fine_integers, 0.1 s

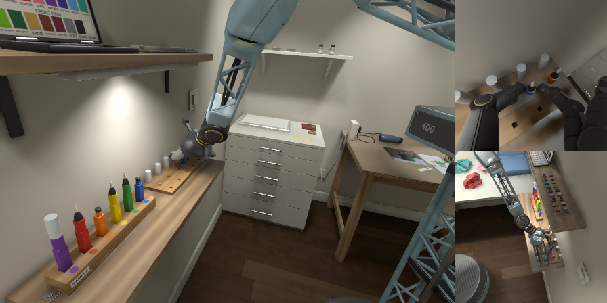R 789 -367 39, 45 -56 -69, -74 -67 6, 26, tips 0 -26 176, 30 125 157, 0 23 178, -30 125 157. Base. Camera 643 451 443, -3 -91 -41, -100 0 7
78893,-36737,3906,23884,-10225,9753,2595,0,-2606,17560,3034,12477,15695,0,2320,17789,-3034,12456,15712,0,0,0

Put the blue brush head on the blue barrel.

78873,-36741,3921,23882,-10226,9755,1772,0,-2206,17560,3034,12420,15740,0,1821,17789,-3034,12467,15741,2,0,2
